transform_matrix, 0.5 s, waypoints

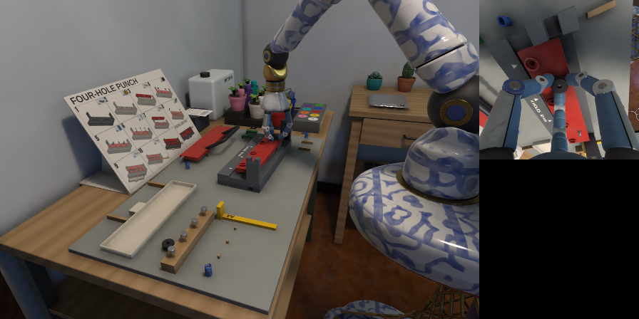R 474 -237 81, -1 0 -100, -61 79 1, 19, tips 0 -17 146, 16 10 146, -14 9 146. Base. Camera 262 648 453, 32 -83 -45, -94 -34 -3
matrix: -0.789 -0.615 -0.010 0.474 -0.615 0.789 0.003 -0.237 0.006 0.009 -1.000 0.081; gripper: 0.019; thumb: 0.000 -0.017 0.146; index: 0.016 0.010 0.146; middle: -0.014 0.009 0.146
base: 0.000 0.000 0.000

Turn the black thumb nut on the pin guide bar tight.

matrix: -0.925 0.379 -0.013 0.473 0.379 0.925 0.003 -0.236 0.014 -0.002 -1.000 0.082; gripper: 0.003; thumb: 0.000 0.008 0.132; index: -0.014 -0.009 0.124; middle: 0.013 -0.008 0.125
